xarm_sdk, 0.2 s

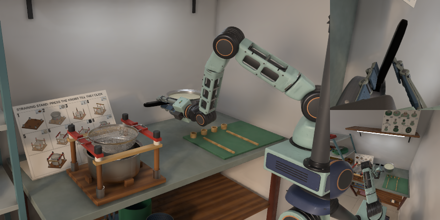R 710 155 1056, 100 7 -3, -1 52 86, 39. Base. Camera -587 1080 1551, 77 -56 -32, -58 -81 1
arm.set_servo_cartesian([709.6, 154.7, 1055.8, 91.8, 31.1, 94.8])
arm.set_gripper_position(239)
base.move(0.0, 0.0, 0.0)

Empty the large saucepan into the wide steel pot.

arm.set_servo_cartesian([689.2, 185.7, 1074.1, 91.6, 36.4, 97.0])
arm.set_gripper_position(0)
